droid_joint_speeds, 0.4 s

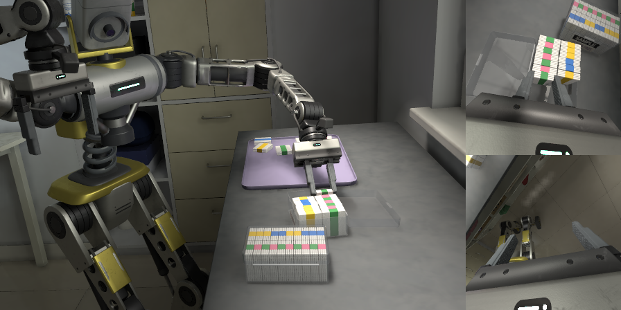R joints -6 113 33 114 -57 102 -144, 316 -342 309, 0 0 -100, 0 -100 0, 110. L joints 80 43 -94 85 -83 34 -19, 586 121 68, 43 -56 -71, -80 -60 0, 37. Torso joints 366. Base. Camera 1012 -797 518, -56 76 -33, 82 57 -8

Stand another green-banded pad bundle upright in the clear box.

[0.00, 0.00, 0.00, 0.00, 0.00, 0.00, 0.00, 0.00, 0.00, -0.01, 0.00, -0.02, 0.01, 0.03, 0.00, 0.50, 0.000, 0.000, 0.000, 0.000]
